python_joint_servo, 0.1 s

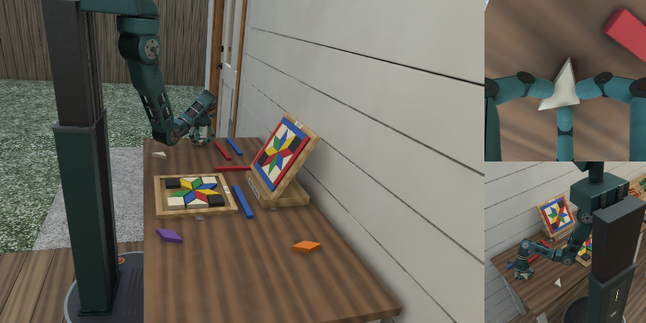R joints -50 14 104 32 -93 133, 298 345 837, 0 0 -100, 26 -96 0, 26, tips 0 -22 137, 18 10 137, -18 10 137. Torso joints 662. Base. Camera 236 -1141 1431, 17 89 -42, 99 -14 9
arm.servo_j([-0.864, 0.249, 1.820, 0.561, -1.623, 2.328])
arm.gripper.move(0.026)
arm.move_thumb(0.000, -0.022, 0.137)
arm.move_index(0.018, 0.010, 0.137)
arm.move_middle(-0.018, 0.010, 0.137)
torso.move(0.662)
base.move(0.000, 0.000, 0.000)

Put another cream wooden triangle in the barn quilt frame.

arm.servo_j([-0.836, 0.239, 1.930, 0.565, -1.698, 2.385])
arm.gripper.move(0.011)
arm.move_thumb(0.000, -0.019, 0.136)
arm.move_index(0.014, 0.008, 0.134)
arm.move_middle(-0.015, 0.009, 0.135)
